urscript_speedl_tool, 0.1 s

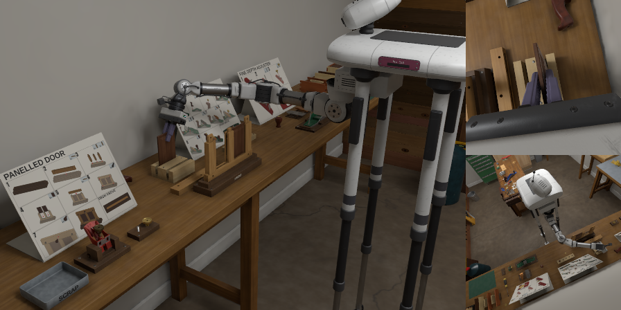R -281 775 1924, -31 84 -45, -83 0 56, 11. Base. Camera 931, 0 41 91, 100 0 0

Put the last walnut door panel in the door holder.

speedl(in_tool([0.074, -0.071, -0.149, 0.00, 0.00, 0.00]), a=5)
rq_move(255)
set_base([0.000, 0.000, 0.00])
